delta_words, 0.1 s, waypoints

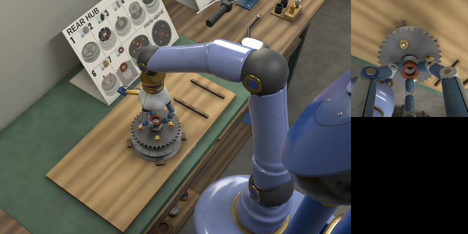R -55 1021 749, 1 100 0, 61 -1 79, 32, tips 0 -23 146, 21 12 146, -21 13 146. Camera 1157, 0 80 60, 100 0 0

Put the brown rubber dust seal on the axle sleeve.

R right 0 tipaway 0 close 14t500505498i493496498m507496498
